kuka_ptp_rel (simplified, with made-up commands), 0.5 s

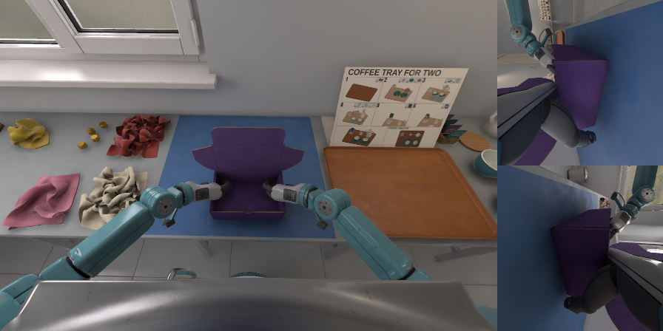R joints 5 23 -31 98 43 -34 -86, 442 -107 806, 70 0 -71, 2 100 1, 46, tips 15 16 125, 21 77 125, 4 78 125. L joints 9 31 -38 98 48 -28 -83, 445 117 813, 72 -3 -70, 2 100 -2, 46, tips 15 -16 125, 21 -77 126, 5 -77 125. Torso joints 382. Base. Head 0 56. Camera 114 0 1426, 56 0 -83, 0 -100 0

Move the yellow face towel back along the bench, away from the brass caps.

R: PTP_REL {A1 1.67, A2 2.89, A3 2.84, A4 11.54, A5 -1.05, A6 -13.45, A7 8.73}
R: GRIP(46.6)
L: PTP_REL {A1 -0.90, A2 0.68, A3 5.04, A4 11.20, A5 -5.06, A6 -12.89, A7 9.14}
SET_torso({t1 0.8})
